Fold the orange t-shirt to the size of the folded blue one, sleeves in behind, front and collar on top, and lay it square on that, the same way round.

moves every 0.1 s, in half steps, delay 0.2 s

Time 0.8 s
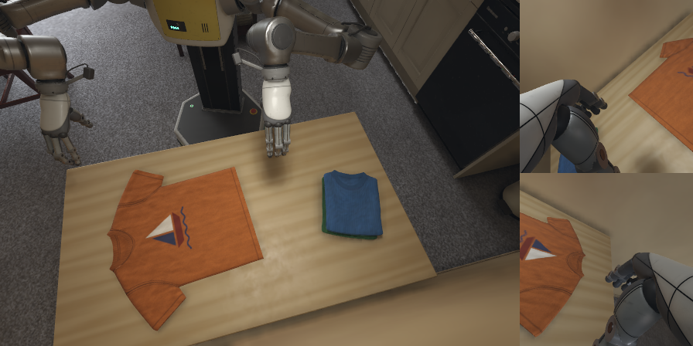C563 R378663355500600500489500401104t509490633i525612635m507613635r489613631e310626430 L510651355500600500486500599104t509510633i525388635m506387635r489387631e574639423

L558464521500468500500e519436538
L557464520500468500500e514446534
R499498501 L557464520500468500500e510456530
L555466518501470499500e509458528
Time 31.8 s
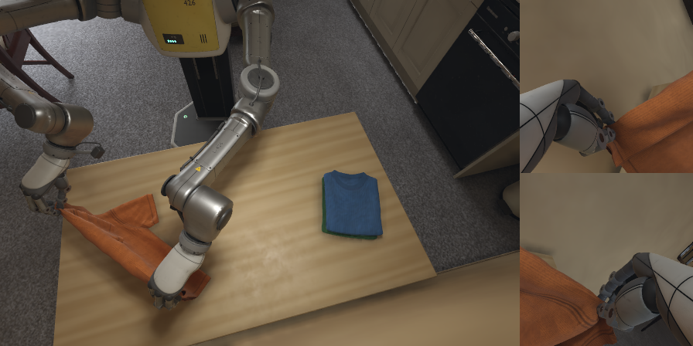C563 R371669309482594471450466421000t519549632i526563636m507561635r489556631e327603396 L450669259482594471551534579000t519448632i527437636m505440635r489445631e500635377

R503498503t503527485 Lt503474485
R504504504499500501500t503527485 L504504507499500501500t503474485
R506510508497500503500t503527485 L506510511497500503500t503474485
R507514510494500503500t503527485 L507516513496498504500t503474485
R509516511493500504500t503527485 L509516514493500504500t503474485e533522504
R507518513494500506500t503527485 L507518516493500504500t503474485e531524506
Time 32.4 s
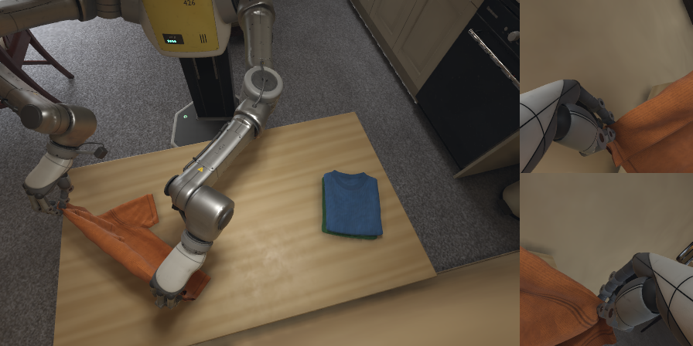C563 R372671310481593469450464421000t519549632i526563636m507561635r489556631e327604396 L451671260481594470550535579000t519448632i527437636m505440635r489445631e502637377

R509518514493500504500t503527485 L509520514493500504500t503474485e525526506
R510516516493500504500t503527485 L510520516493500504500t503474485
R511514517494500503500t503527485 L509516520494500506500t503474485
R514510523496500504500t503527485 L513514524494500506500t503474485
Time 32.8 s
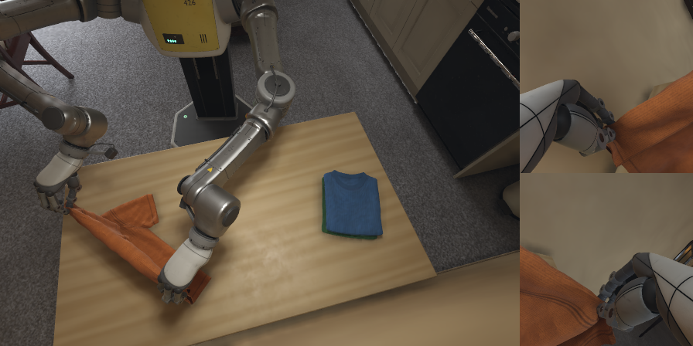C563 R374675312478591464451458423000t519549632i526563636m507561635r489556631e328606394 L452675262479591465549541577000t519448632i527437636m505440635r489445631e511642379

R516508524494500506500t503527485 L514512525493500504500t503474485
R516508527493500504500t503527485 L514510525493500504500t503474485
R514508525494500503500t503527485 L514512525496502504500t503474485
R514508525494500503500t503527485 L514512525496502504500t503474485
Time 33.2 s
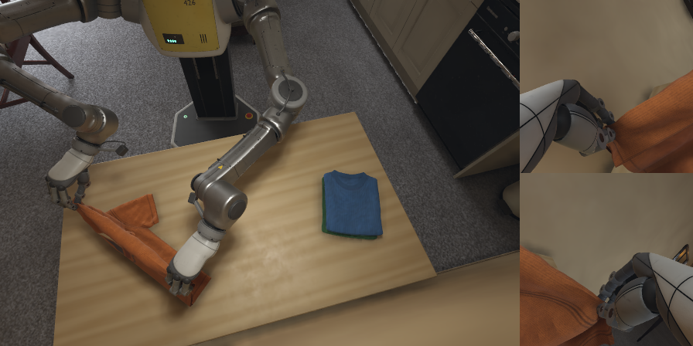C563 R376678316476589461453454425000t519549632i526563636m507561635r489556631e330607393 L454679266476589461548546575000t519448632i527437636m505440635r489445631e520649382

R516508524493502504500t503527485 L514512525493500504500t503474485
R516510524496502504500t503527485 L514510525493500504500t503474485
R514510523496500504500t503527485 L513512524t503474485
R511510523t503527485 L513512521497500503500t503474485
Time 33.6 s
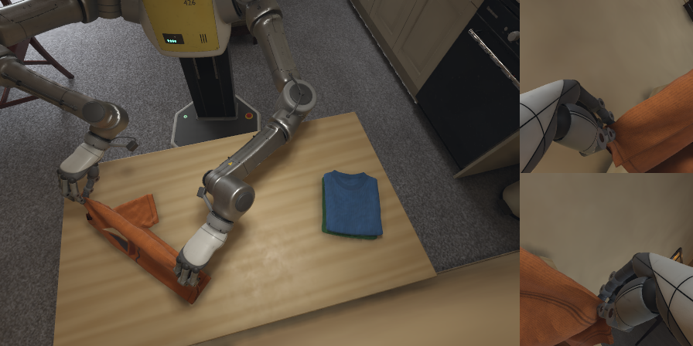C563 R379680321473586456454449428000t519549632i526563636m507561635r489556631e333608391 L457681271473586457546551573000t519448631i527437636m505440635r489445631e528656386

R511512520497500503500t503527485 L511512520496500501500t503474485
R511512520497500503500t503527485e520504489 L510512521496500501500t503474485
R511510520497500503500t503527485e523496489 L510510518497500503500t503474485e514514511
R511506517t503527485e524494490 L509508517497500503500t503474485
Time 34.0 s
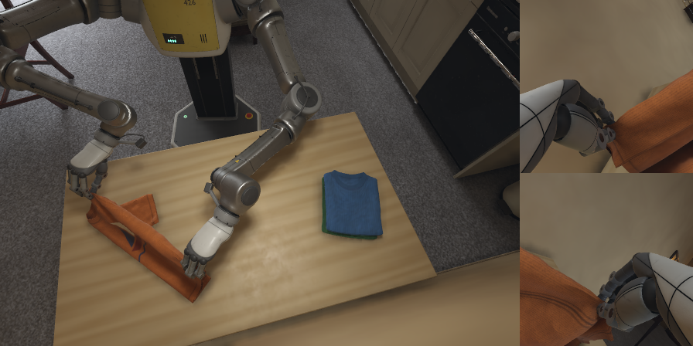C563 R382683326472584454455446429000t519549632i526563636m506561635r489556631e335610389 L460684275472584454546554571000t519448631i527437636m505440635r489445631e533662389

R510506516497500500500t503527485e524498490 L509506517t503474485
R504504510t503527485e518498493 L506504511499500501500t503474485
R501500504t503527485e510502496 Lt503474485
Rt503527485 Lt503474485
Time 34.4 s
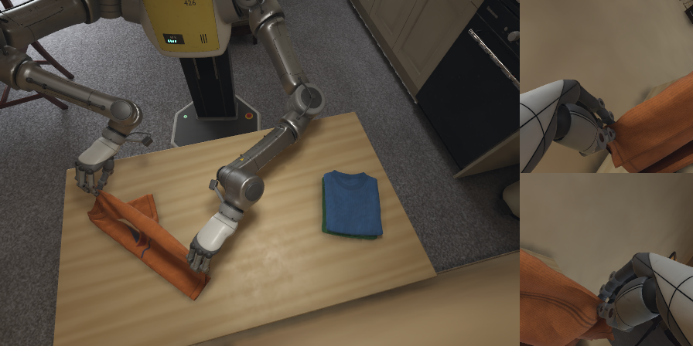C563 R384685329471583453456444430000t519549632i526563636m506561635r489556631e340608387 L462686278471583453545555570000t519448631i527437636m505440635r489445631e536666392

Rt503527485 Lt503474485
Rt503527485 L500498503t503474485
Rt503527485 Lt503474485
Rt503527485 L500498500t503474485
R499498501t503527485 L499500499t503474485
Rt503527485 Lt503474485
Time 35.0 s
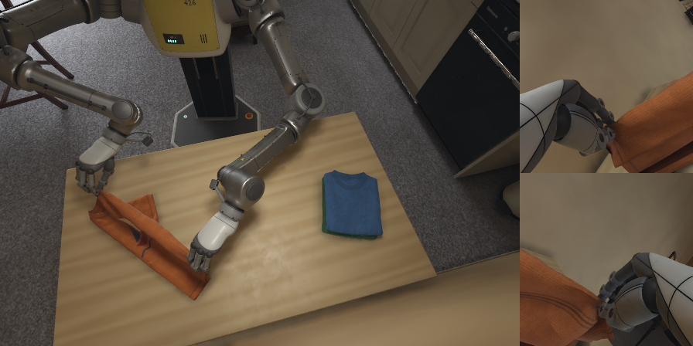C563 R384685329471583453456445430000t519549632i526563636m506561635r489556631e340608387 L462686278470583453544556570000t519448631i527437636m505440635r489445631e537667393

Rt503527485 L499498501t503474485
Rt503527485 Lt503474485
Rt503527485 Lt503474485
Rt503527485 Lt503474485
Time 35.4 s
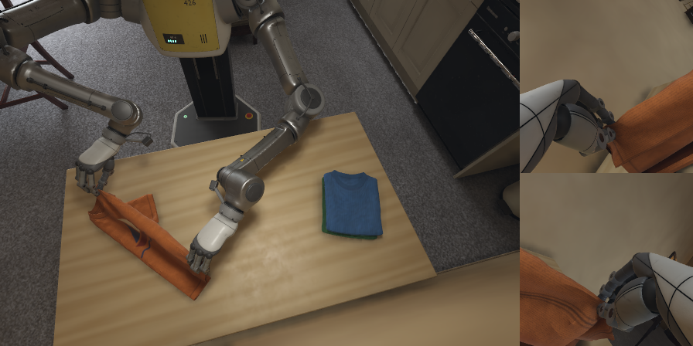C563 R384685329471583453456445430000t519549632i526563636m506561635r489556631e340608387 L462687277470583453544556570000t519448631i527437636m505440635r489445631e536667392

Rt503527485 Lt503474485
Rt503527485 Lt503474485
R501500504t503527485 L501500504t503474485
R503506508t503527485e511502494 L504506507t503474485
R506512514t503527485e520500491 L507510513501500499500t503474485
R510516516501500499500t503527485e520498491 L509514517t503474485
R510518516t503527485e524502490 L509516517501500499500t503474485
R510520518503500500500t503527485e531498489 L510518518t503474485
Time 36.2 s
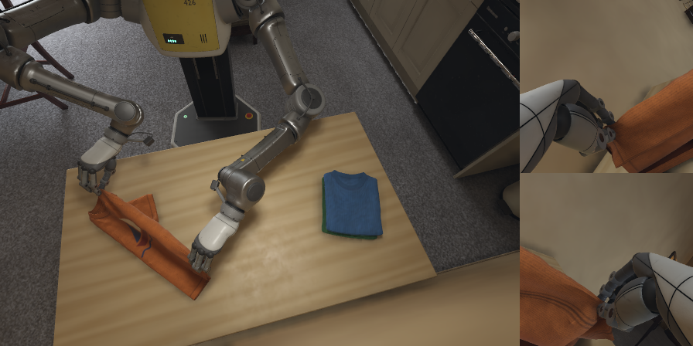C563 R385686330471583453456444430000t519549632i526563636m506561635r489556631e342608386 L463688278471583453545555571000t519448631i527437636m505440635r489445631e537668393

R510522518t503527485e534494489 L510518518501502499500t503474485
R511522520503500497500t503527485e535490490 L510518518503500497500t503474485
R511522520t503527485e532494490 L511520520504500499500t503474485
R510522518503502500500t503527485e525508489 L510520521t503474485
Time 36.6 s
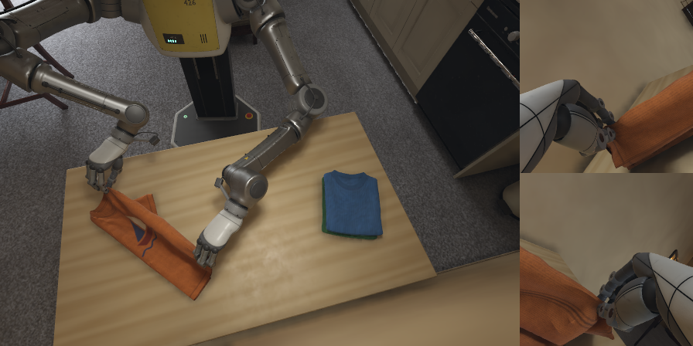C563 R387691334471584454456446429000t519549632i526563636m506561635r489556631e348607384 L465692282471584454546554571000t519448631i527437636m505440635r489445631e540670396

R510522518503502500500t503527485 L511522520501500499500t503474485
R510522518503500497500t503527485 L510520518501500499500t503474485
R510522518t503527485e523508491 L509518520501500499500t503474485
R510520518501500499500t503527485e531502491 L510518518503500497500t503474485
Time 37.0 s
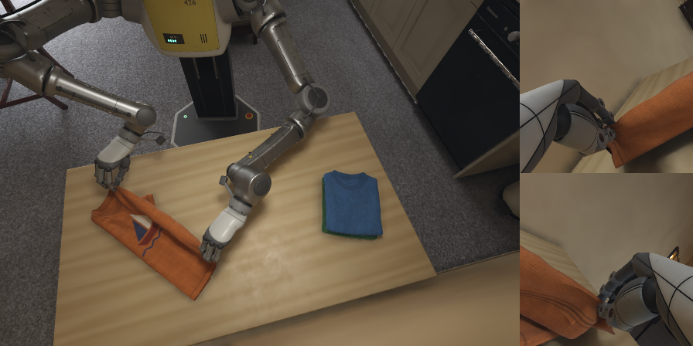C563 R389697337472585456454448428000t519549632i526563636m506561635r489556631e354607382 L468698286472585456546552572000t519448631i527437636m505440635r489445631e543673399

R509518517t503527485e527504493 L511518517t503474485
R507518516503500500500t503527485 L507514516t503474485
R506512511t503527485 L504510513503500500500t503475485
R503506508501500499500t503527485 Lt503475485
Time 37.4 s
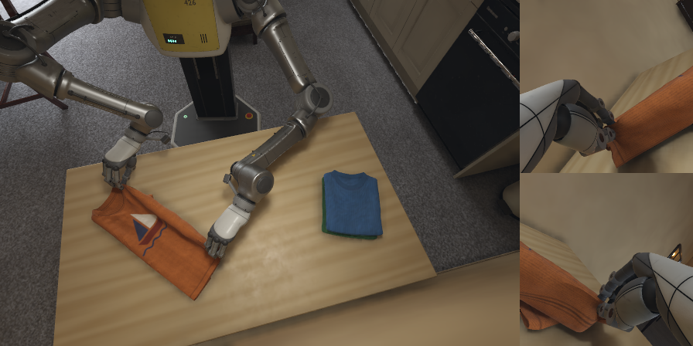C563 R392702341473586457454449427000t519549632i526563636m506561635r489556631e359608381 L470702290473586457547550573000t519448631i527437636m505440635r489445631e545675402

Rt503527485 Lt503475485
R499498501t503527485 L499498501t503474486
Rt503527485 Lt503474486
Rt503527485 Lt503474486
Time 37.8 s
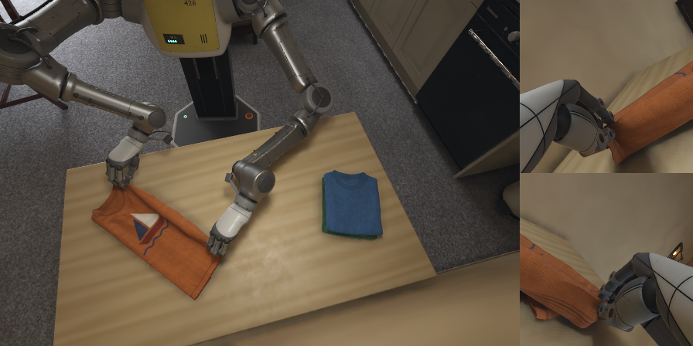C563 R393704343474587458454450427000t519549632i526563636m507561635r489556631e360610380 L471704291473587458547549573000t519448631i527437636m505440635r489445631e546676403

Rt503527485 Lt503474485
Rt503527485 Lt503474485
Rt503527485 Lt503474485m500511495
Rt503527485 Lt503474485
Rt503527485 Lt503474485
Rt503527485 Lt503474485
Rt503527485 Lt503474485
R501500504t503527485 L500500506t503474485
R504504510499500501500t503527485 L503502508497500500500t503474485
R506506514t503527485 L507504513t503474485
R506506514497500500500t503527485e523504494 L507504516t503474485
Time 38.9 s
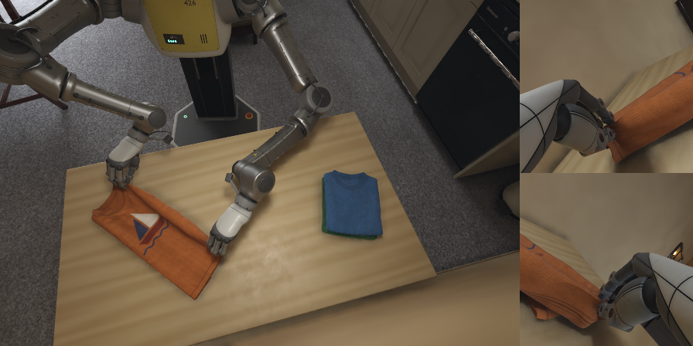C563 R393704343474587458454450427000t519549632i526563636m507561635r489556631e360610380 L471704291474587458547550573000t519448631i527437636m505440635r489445631e546676403

R509506514t503527485e531500494 L507506516499500501500t503474485
R509508514499500501500t503527485e531502494 L509508514t503474485
R506510514t503527485e524508496 L509510514499500501500t503474485
R504510513499500501500t503527485 L506510514497500500500t503474485
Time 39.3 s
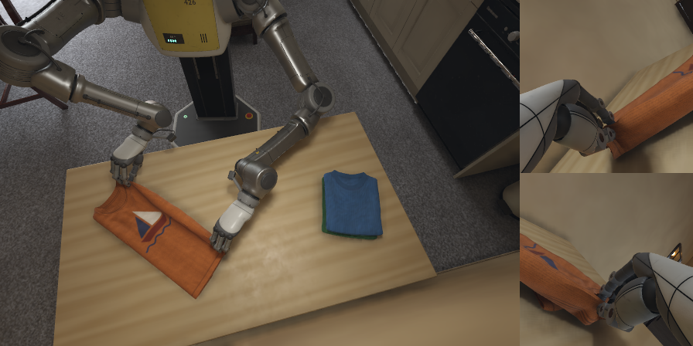C563 R395705345473586456454449427000t519549632i526563636m506561635r489556631e365610379 L472706294473586457546551573000t519448631i527437636m505440635r489445631e548678406

R506510511t503527485 L503510511497500500500t503474485
R504510510499500501500t503527485e524508496 L503508508499500501500t503474485
R501506507t503527485e520502497 L501506507499500501500t503474485
Rt503527485e511502500 Lt503474485
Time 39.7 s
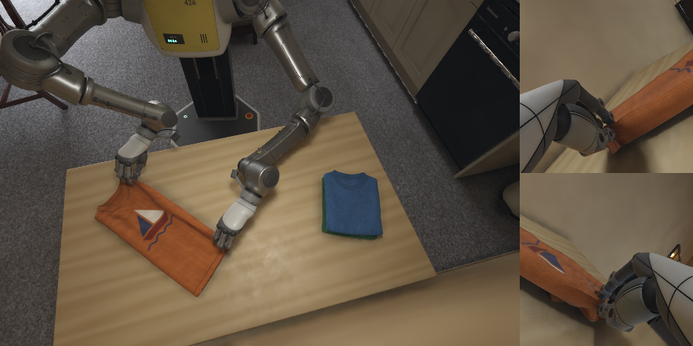C563 R396708348472585456455448428000t519549632i526563636m506561635r489556631e369612378 L474708296472585456546552572000t519448631i527437636m505440635r489445631e549682409

Rt503527485 Lt503474485
Rt503527485 Lt503474485
Rt503527485 Lt503474485
Rt503527485 Lt503474485
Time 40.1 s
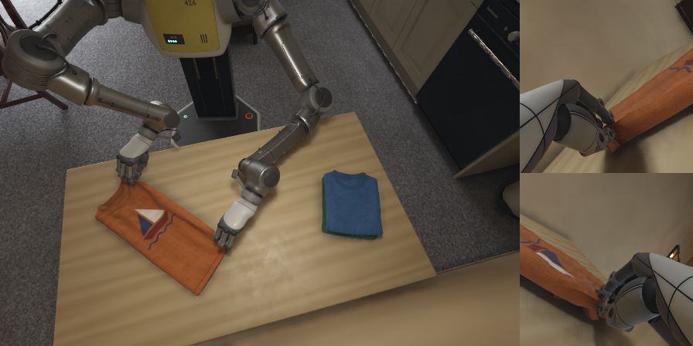C563 R396709348472585455455447428000t519549632i526563636m506561635r489556631e372612378 L474709297472585455546553572000t519448631i527437636m505440635r489445631e550683410

Rt503526486 Lt502476486m501510495
Rt501516493i497485495m500493497r500502500 Lt501486493i495515494m501506497r499497500
Rt499499500i498495498m500499499r500506500 Lt498504500i497506498m501500499r499493500
Rt498489502i499500499m500502500r500507500 Lt498513503i498500500m500497501r500492500
R499500501t498488502m500503500 Lt497515503m500496500
Rt498490502i500501500 Lt498512503i499499500m500497501
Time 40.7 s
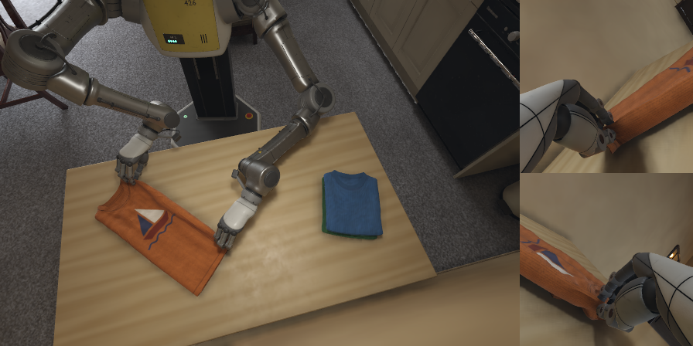C563 R396709348472585455455447428000t518547632i525563635m507561635r489560631e372612378 L474709297472585455546553572000t519451632i526437636m506440635r488440631e550683410

Rt499494501i500503501m500503500r500503500 Lt499505501i500499500m500498500r500498500
Rm500503500r500504500 Lt500502500i500497500m500497500r500496500
R500496503501500499500t500499500i500503500 L500496503501500499500t500500499i500498500m500498500r500498500
Rt500497500i500504500m500504500r500504500 L500494503t500503500i500495500m500496500r500496500
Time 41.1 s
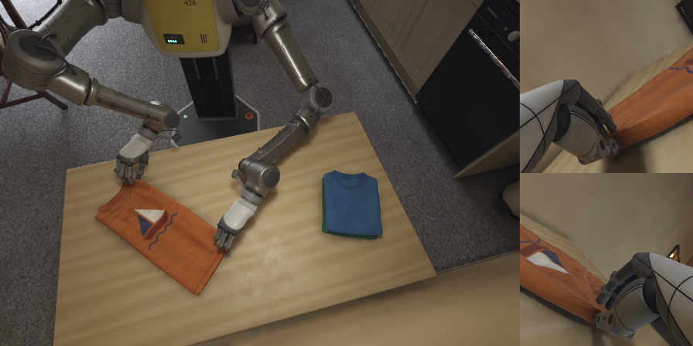C563 R396709348472585455455447428013t516535635i525564635m507565635r489564631e372612378 L474709297472585455546553572012t516464635i525437636m506436635r489436631e550683410

R499494504501500499500t500499500i500502500m500502500r500502500 L500492503501500499500t500501500i500499500m500499500r500499500
R499494504503500497500t499496500i500504500m500504500r500504500 L499492504503500497500t499504500i500496500m500496500r500496500
R501492504503500497500t500499500i500502500m500501500r500502500 L500490506504500499500t500502500i500499500m500498500r500498500
R503488506503500497500t499496500i500505500m500504500r500505500 L500488506504500499500t499505500i500495500m500495500r500495500
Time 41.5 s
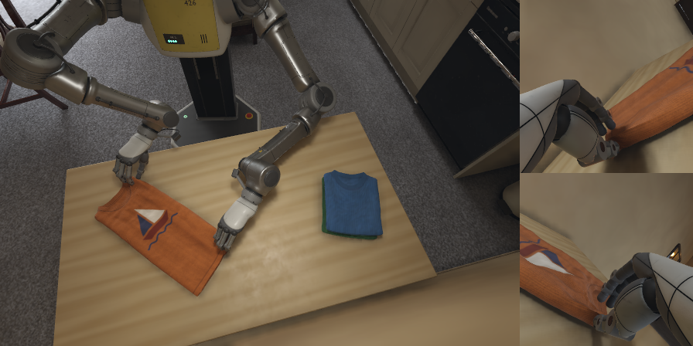C563 R396708349473586456454449427019t516533634i525568635m507568635r489569631e371611378 L475708297473586457546551572017t516466634i525433636m506433635r489432631e550682409

R501484507504500496500t500499500i500501500m500501500r500501500 L501486507504500496500t500501500i500499500m500499500r500499500
R503480508507500496500t499496500i500504500m500504500r500504500 L503480508506500494500t499504500i500496500m500496500r500496500
R504478510507500496500t500498500i500501500m500501500r500501500 L504476510507500496500t500501500i500499500m500499500r500499500
R506472511507500496500t499495500i500504500m500505500r500504500 L504470513507500496500t499504500i500495500m500496500r500496500
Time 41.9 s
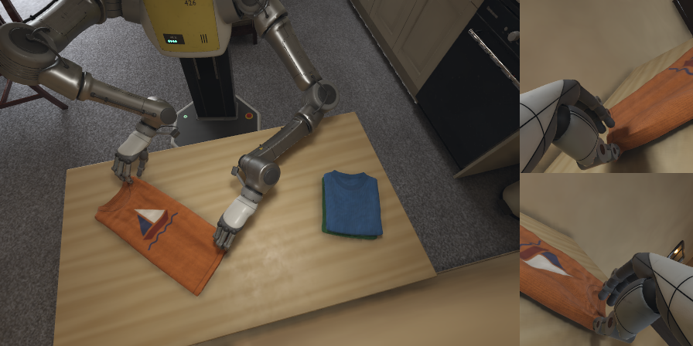C563 R397706350475588459453452426025t515530634i525572635m507571635r489572631e369609379 L475706298475588459547548574024t515470634i525429636m506429635r489428631e552678408

R504466513508500494500t500499500i500501500m500501500r500501500 L507466513508500494500t500501500i500499500m500499500r500499500
R504462513510500493500t499496500i500504500m500504500r500504500 L506460514511500494500t499504500i500496500m500496500r500496500
R504458513510500493500t500499500i500501500m500501500r500501500 L504454513513500493500t500501500i500499500m500499500r500499500
R507454513513500493500t499496500i500504500m500504500r500504500 L504452513511502491500t499504500i500496500m500496500r500496500
